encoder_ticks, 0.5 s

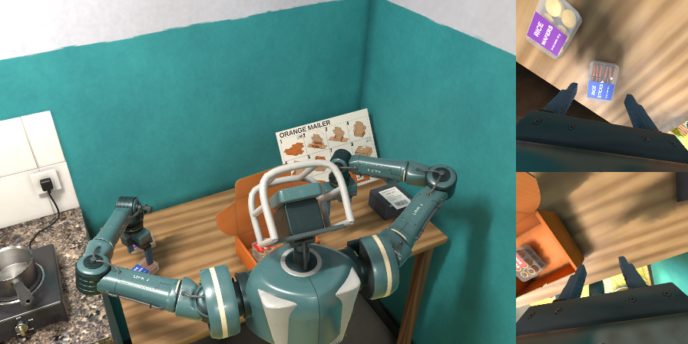R joints 132 58 -120 116 -69 87 -128, 391 -262 161, 0 -1 -100, 0 -100 1, 59. L joints 118 66 -121 93 -79 84 -31, 462 405 89, 0 -1 -100, -81 -59 0, 86. Torso joints 289. Base. Camera -777 306 1252, 79 -20 -58, -27 -96 -3
3550,2712,680,3368,1267,3043,588,59,3395,2799,666,3103,1153,3007,1697,86,289,0,0,2048

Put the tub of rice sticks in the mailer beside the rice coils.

3550,2712,680,3368,1267,3043,588,59,3393,2803,666,3100,1150,3005,1737,86,289,0,0,2048
